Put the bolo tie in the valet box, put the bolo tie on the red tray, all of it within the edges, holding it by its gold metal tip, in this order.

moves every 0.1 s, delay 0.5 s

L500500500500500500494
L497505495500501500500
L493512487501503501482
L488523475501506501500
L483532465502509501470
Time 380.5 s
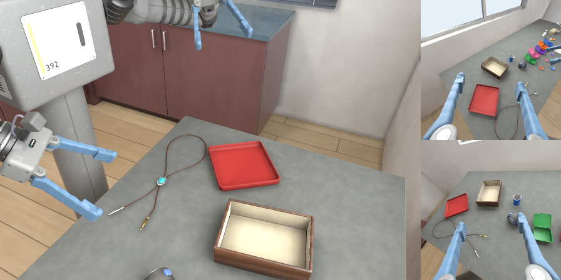C537 R452608362576564510503512401124e324581332 L511570455531559425405515472124e497585568

L478540458502511502500
L475544455502512502490
L473546454502512502500
L472548456503512502491
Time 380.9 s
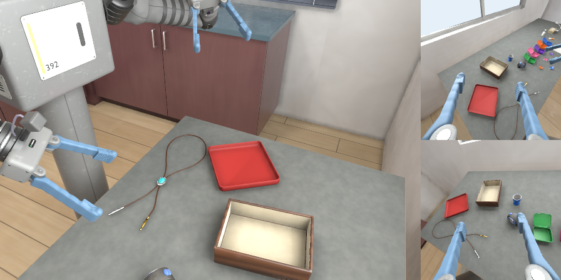C537 R452608362576564510503512401124e324581332 L510573453529559425405514474117e497585568

L470549458503512502500e500533464
L468550461502511502491
L466550463502511502500
L465551465502510501492
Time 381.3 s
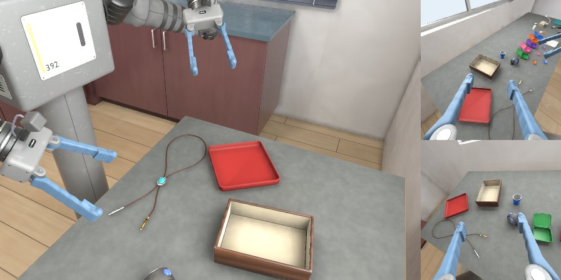C537 R452608362576564510503512401124e324581332 L503585440519562424402513486083e501592558

L465551465502510501500
L465551465502510502491
L466551465502510502500
L466551466502510502491
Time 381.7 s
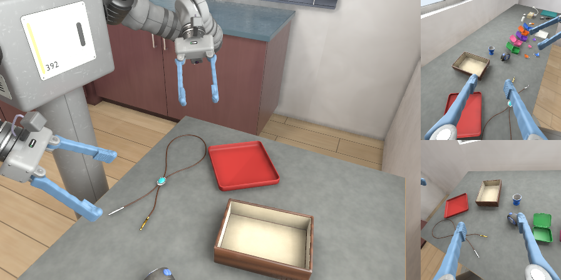C537 R452608362576564510503512401124e324581332 L494601426508564424401511499066e501603546

L466552466502511502500
L467552467502512502495e482527472
L470552469502513502500
L473550472503514502495
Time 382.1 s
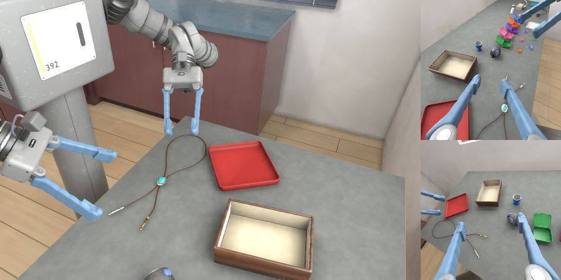C537 R452608362576564510503512401124e324581332 L483618414498566425401509511049e499613537

L476550474503515502500
L479549476503516502497
L481546479503516502500
L484540482503514502500
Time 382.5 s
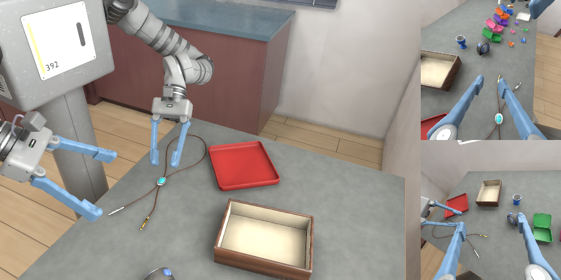C537 R452608362576564510503512401124e324581332 L472635403487568428403506524035e494622527

L489528487502511502500
L494516493
hold
hold
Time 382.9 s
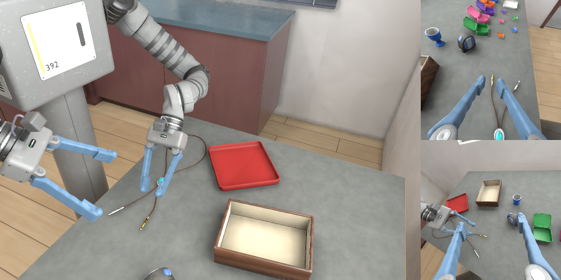C537 R452608362576564510503512401124e324581332 L464652395473570434409503540027e490627519

hold
L500501500500499500486
L500503501
L500505501500498500500
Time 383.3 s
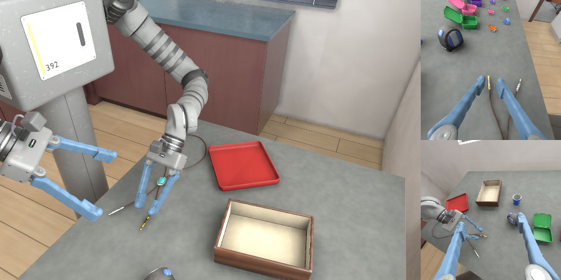C537 R452608362576564510503512401124e324581332 L460661391464571439414500551027e488628512

L500507502
L500507502500498500500
L500507502500498500500
L500507501500498500500
L500507501500498500500
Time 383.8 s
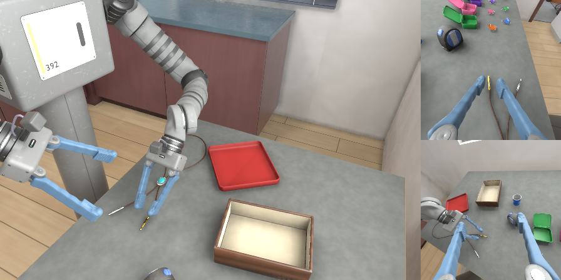C537 R452608362576564510503512401124e324581332 L460661391464571439414500550014e488629513

L500508501500498500500
L500508502500497500500
L500508502
L500507501
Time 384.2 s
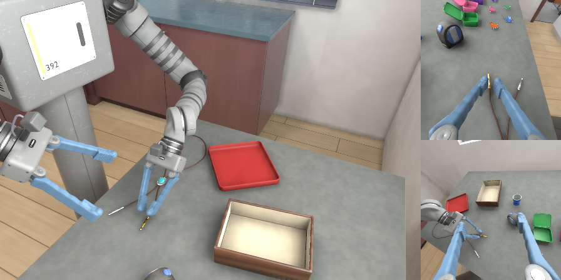C537 R452608362576564510503512401124e324581332 L460663391466571438413500549013e487630514

L500507500
L500508500
L499508500
L499508500
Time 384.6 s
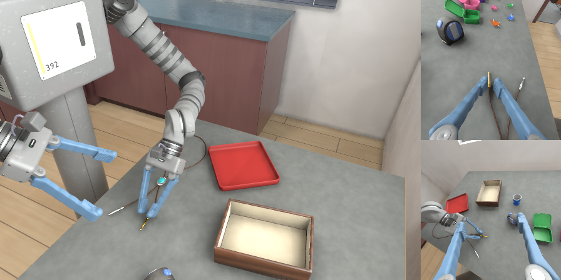C537 R452608362576564510503512401124e324581332 L460666392467571437411500546013e486631515

L500500500
hold
hold
hold
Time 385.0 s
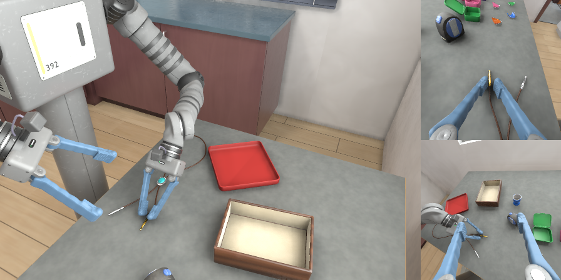C537 R452608362576564510503512401124e324581332 L460668392468570437411500546013e485632516

hold
hold
L499501500
L499502500500500500493
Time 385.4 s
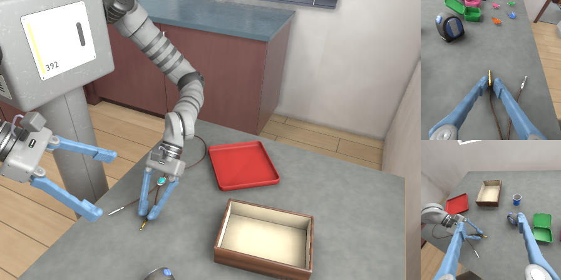C537 R452608362576564510503512401124e324581332 L460668392468571437411500546013e485632516

L499503500500500500493
L499503500501500500493
hold
hold
L500502500
L500502500500500500495
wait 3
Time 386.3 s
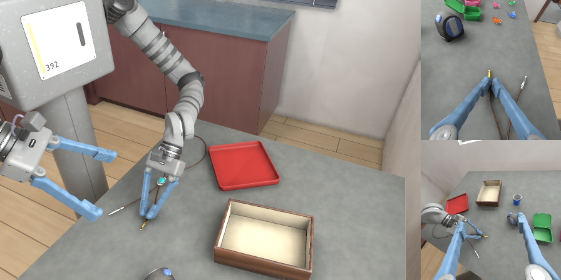C537 R452608362576564510503512401124e324581332 L460668392468571437411500546003e485632515

L500484503500498500500
L502466505500496501500
L503449507500494501500
L504443508501494502500
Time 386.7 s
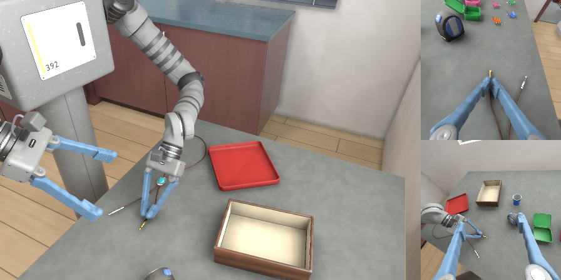C537 R452608362576564510503512401124e324581332 L460668392468571437411500546000e485632515

L504441509501494502500
L504442509501494502500
L502457506
hold
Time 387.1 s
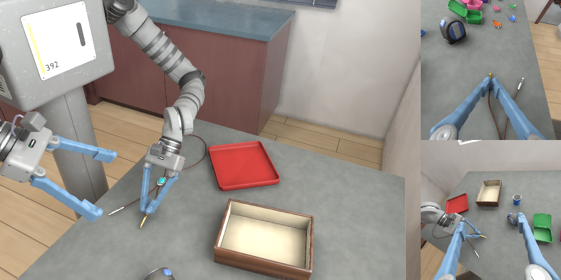C537 R452608362576564510503512401124e324581332 L460663393469571436410500543000e486631516

L500492501500499501500
hold
hold
hold
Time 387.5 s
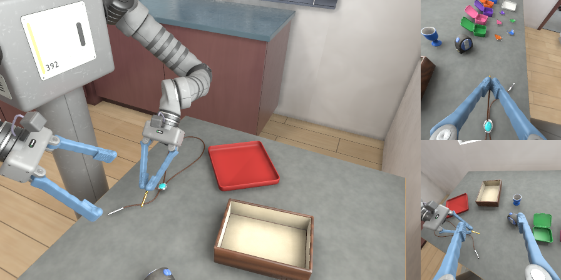C537 R452608362576564510503512401124e324581332 L462644396473571435407498536000e492625516

hold
hold
hold
hold
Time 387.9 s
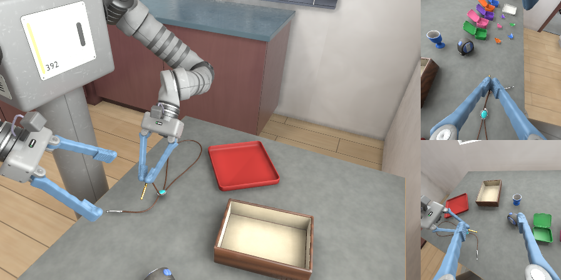C537 R452608362576564510503512401124e324581332 L462640396473571435406497535000e494623516

hold
L502482503500498500500e504496497
L503463506500496501500
L504447508500494501500
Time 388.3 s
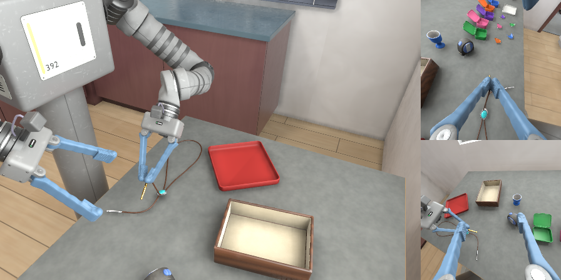C537 R452608362576564510503512401124e324581332 L462640396473570434406497535000e494623516

L504443508501494502500
L504440509501494502500
L504438509501493502500
L504434510501493502500e521466482
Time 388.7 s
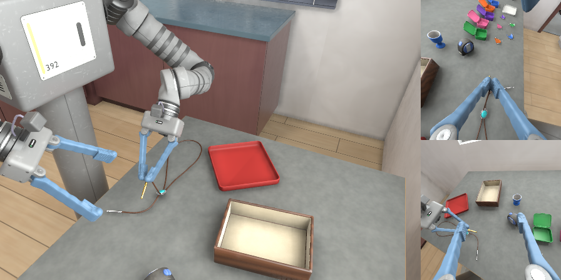C537 R452608362576564510503512401124e324581332 L462638397473570434406496534000e494623516

L504431511501493502500e521463480
L504429511501493502500
L505429511501492502500
L504428511501492503500
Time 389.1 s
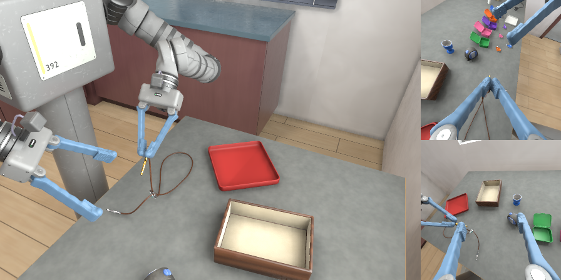C537 R452608362576564510503512401124e324581332 L463619399477570433404494527000e499616513

L505428511500492503500
L505429511500492503500e514447482
L506430510501492502500e511446483
L509434507501492502500
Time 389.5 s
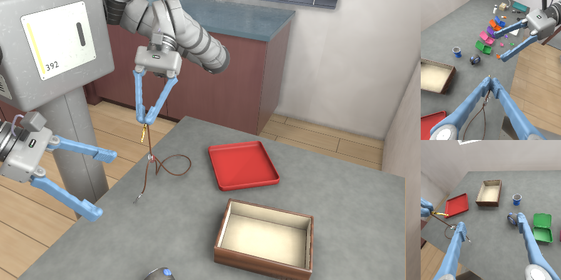C537 R452608362576564510503512401124e324581332 L465596403481570432402492519000e506604507

L513439503501492502500
L520446498500492502500
L525453493500492503500
L531461488500492503500
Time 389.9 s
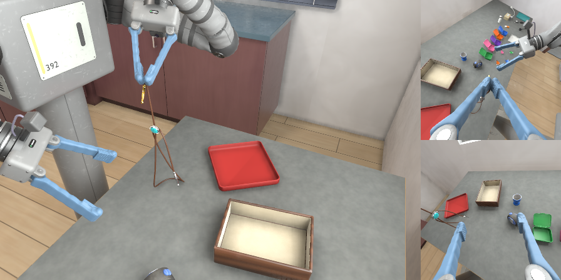C537 R452608362576564510503512401124e324581332 L467573406486570430401489509000e512587501

L536468484500491503500
L542475478499491502500e499483494
L548482473499491502500e498488492
L554489468499491502500e497493490
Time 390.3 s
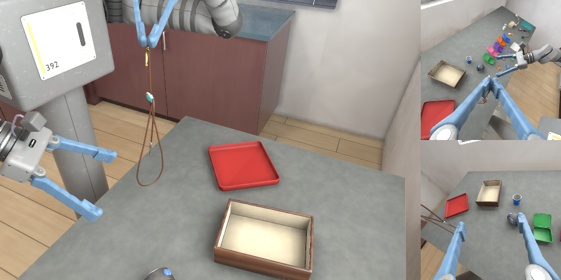C537 R452608362576564510503512401124e324581332 L472551407491571430401486499000e515566496

L559495464499491502500e497495489
L561498462499490502500e496496486
L563500461499490502500e495496482
L562501461499490502500
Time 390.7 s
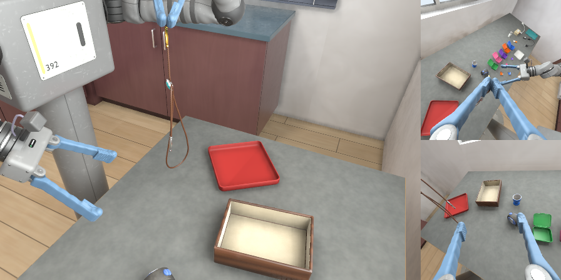C537 R452608362576564510503512401124e324581332 L483543402495571429402483491000e515560495

L561504462499490502500
L556508465499490502500
L552513468499490503500
L545520472499490503500
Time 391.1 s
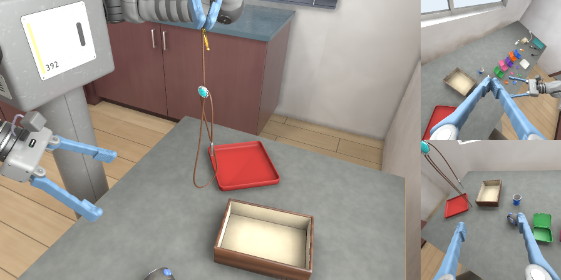C537 R452608362576564510503512401124e324581332 L502541390499570429404480481000e514557491

L540526476499490504500
L533533480499491504500
L527539484500491503500
L520547488500492503500e500524499
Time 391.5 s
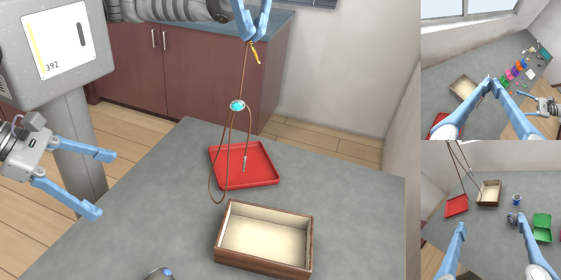C537 R452608362576564510503512401124e324581332 L521542378504570429407477472000e511554484

L515552491501492502500e501528502
L510558496502493501500e502533505
L505561498503494500500e502532508
L501564499504494499500e502530511
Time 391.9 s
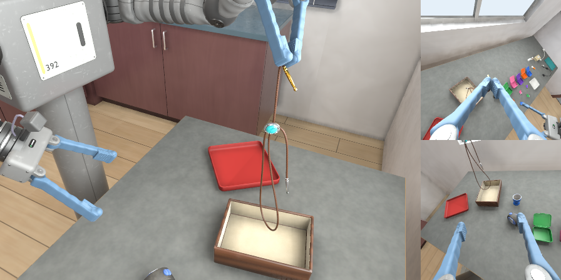C537 R452608362576564510503512401124e324581332 L535552370508571430412471462000e509557478

L500565500505495498500
L501565501506496497500e501524510
L500565501507497495500e500520508
L500564501507497495500e499518506
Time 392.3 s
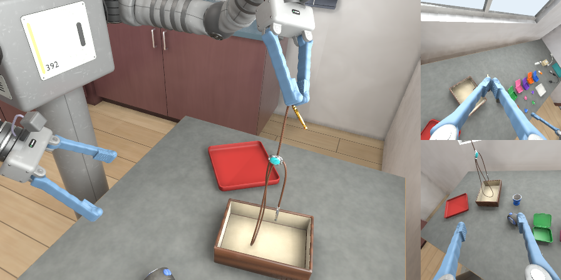C537 R452608362576564510503512401124e324581332 L539568368512572432416471455000e509564479

L500564500507497494500e499514505
L500564500507497494500e498514502
L501563500507497494500e498509500
L501562500507497494500e496511497
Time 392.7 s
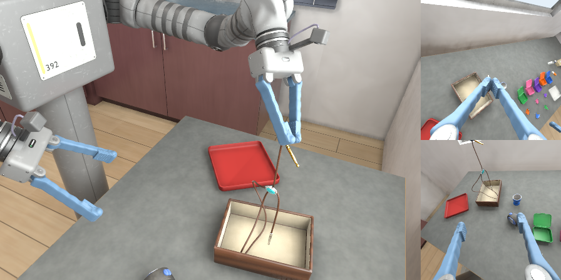C537 R452608362576564510503512401124e324581332 L539589367517575437418476449000e510574482

L502560499506498495500e495510494
L502558497506498495500e494510491
L504554496505498496500e492512489
L505551495504498496500e491513487
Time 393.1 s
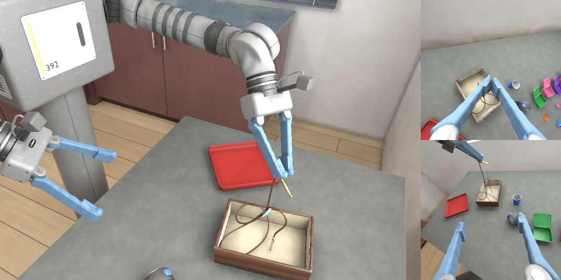C537 R452608362576564510503512401124e324581332 L539610367525579444418486444000e510579484

L505548493503499497500e491511486
L506546492502499498500e489511484
L506541491
L505529494501499499500
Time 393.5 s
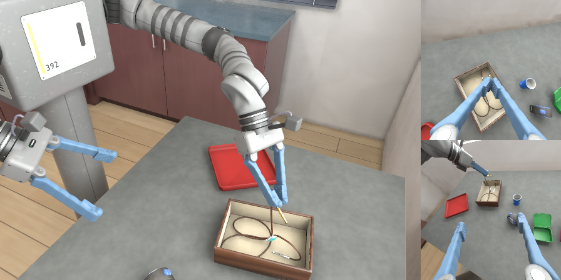C537 R452608362576564510503512401124e324581332 L540629367531581450419494441000e508583482

hold
hold
hold
hold
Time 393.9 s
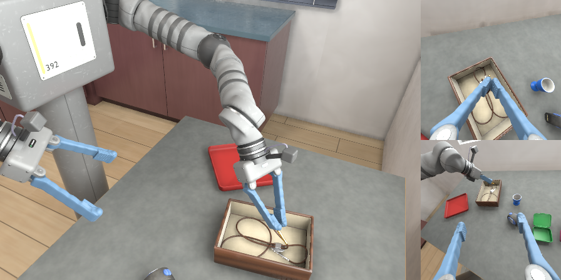C537 R452608362576564510503512401124e324581332 L541645365534582454420499440000e505586478

hold
hold
hold
hold
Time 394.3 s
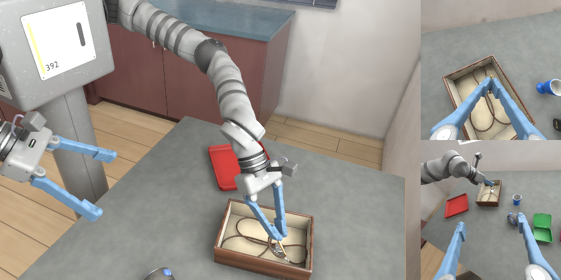C537 R452608362576564510503512401124e324581332 L543651363535582454421500439000e503589474

hold
hold
hold
hold
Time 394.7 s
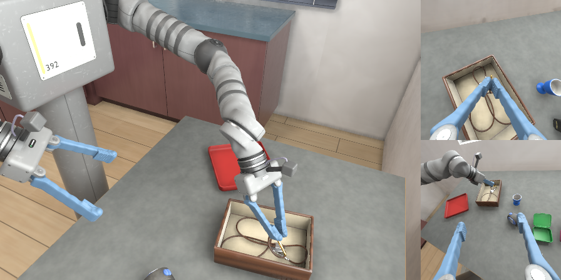C537 R452608362576564510503512401124e324581332 L542651363535582454421500439000e503589474

hold
hold
hold
hold
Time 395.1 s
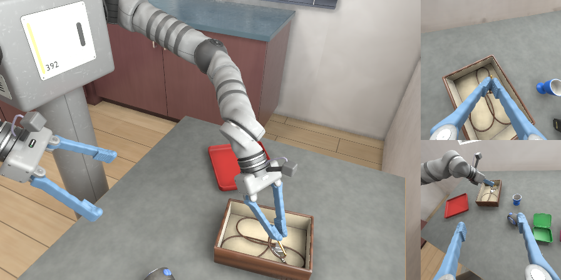C537 R452608362576564510503512401124e324581332 L542651363535582454421500439000e503589475

hold
L498501499500504500500
L496502499500508500500
L494503499500514500500
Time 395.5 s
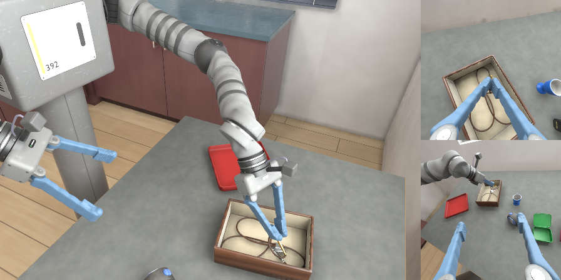C537 R452608362576564510503512401124e324581332 L542651363535582454421500439000e503589475

L491503499500518500500
L490504499500521500500
L489504498500522500500
L489505498500521500500
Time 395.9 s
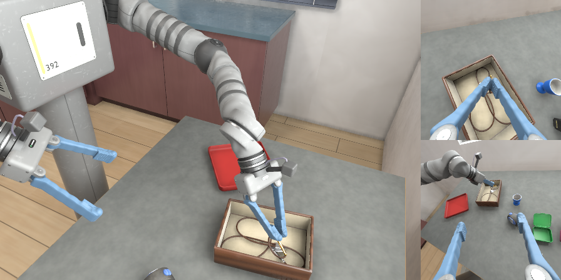C537 R452608362576564510503512401124e324581332 L542651363533582453419500442000e503589475

L490506500500519501500
L492513504500514501500
L494520509500509501500
L495525513
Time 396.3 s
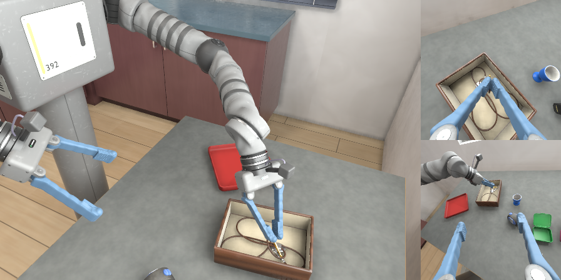C537 R452608362576564510503512401124e324581332 L539652363523582447408501461000e504590478

L496524515
L496522515
L497519514
L498513510
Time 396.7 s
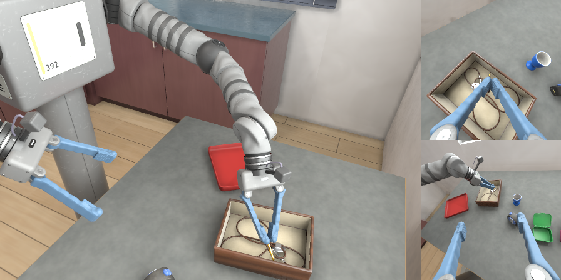C537 R452608362576564510503512401124e324581332 L536655363513582444403500477000e504591478

hold
hold
hold
hold
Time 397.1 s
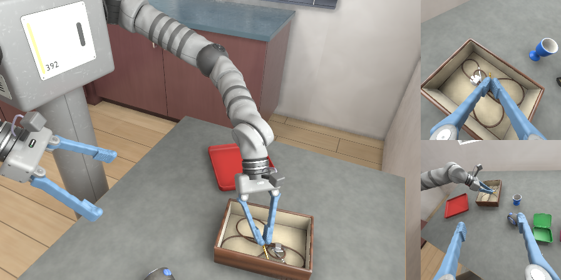C537 R452608362576564510503512401124e324581332 L535662368512582444402500479000e504595483

hold
hold
L500500500500500500513
hold
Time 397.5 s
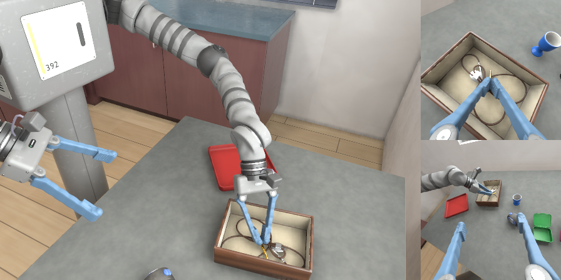C537 R452608362576564510503512401124e324581332 L534665370512582444402500479000e504597485

hold
hold
hold
hold
L500497500
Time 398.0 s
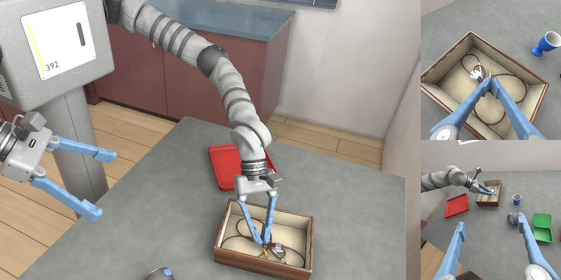C537 R452608362576564510503512401124e324581332 L534665370512582444402500479000e504597485

L500490500
L501480501500500500510
L500470502
L500466502500500500521
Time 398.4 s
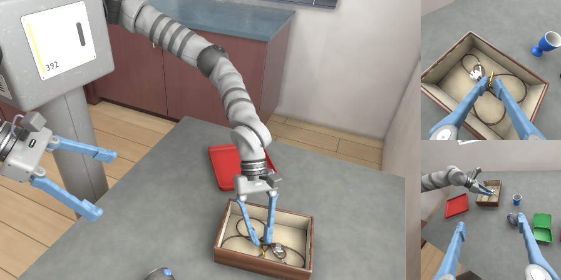C537 R452608362576564510503512401124e324581332 L534665370512582444402500479013e504597485

L499468503
L500475502
L499486502500500500500
hold
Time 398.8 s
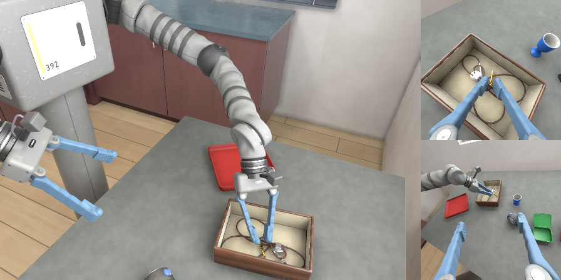C537 R452608362576564510503512401124e324581332 L534662370512582444402500479013e505596486

hold
hold
L500507495500503500494
L501514490500507500486
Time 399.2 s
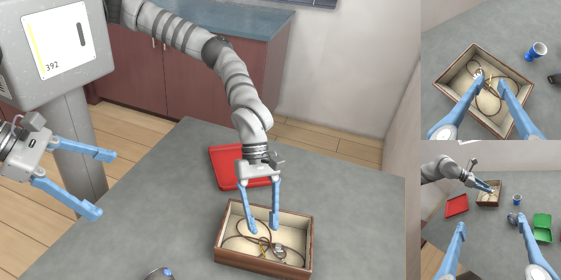C537 R452608362576564510503512401124e324581332 L534651371512582444402500479034e508590488

L501523484500510500500
L501527481500512500479
L500529481500513500500
L500528483500512499500
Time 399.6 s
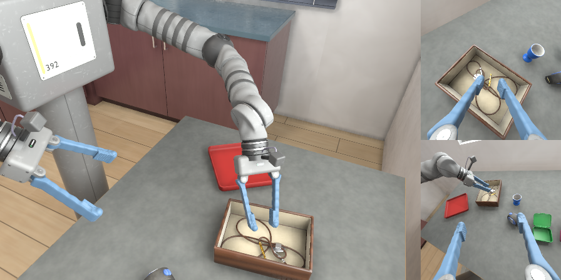C537 R452608362576564510503512401124e324581332 L534651371512582444402500479034e508590488

L500527488500508499500
L501524493
L501517497
L501509499499501500500
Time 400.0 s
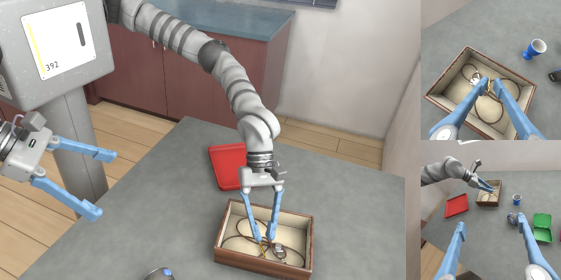C537 R452608362576564510503512401124e324581332 L535658366505582443400500490013e505592482

hold
L500503500500500500487
hold
hold
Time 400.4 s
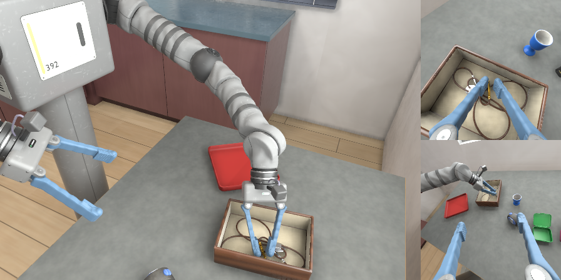C537 R452608362576564510503512401124e324581332 L535666362500582443400500499013e500595473

hold
hold
hold
hold
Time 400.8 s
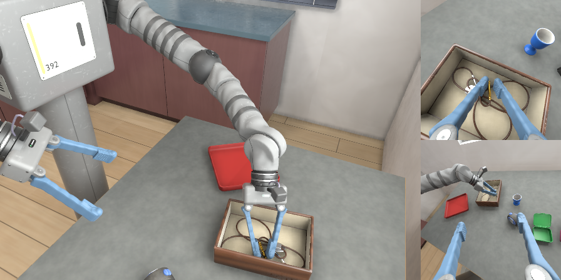C537 R452608362576564510503512401124e324581332 L535667362500582442400500500012e499596473

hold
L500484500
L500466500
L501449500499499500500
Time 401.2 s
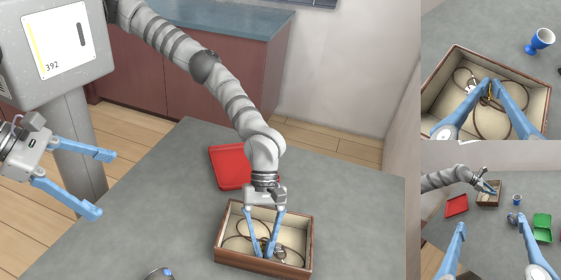C537 R452608362576564510503512401124e324581332 L535667362500582443400500500004e499596472

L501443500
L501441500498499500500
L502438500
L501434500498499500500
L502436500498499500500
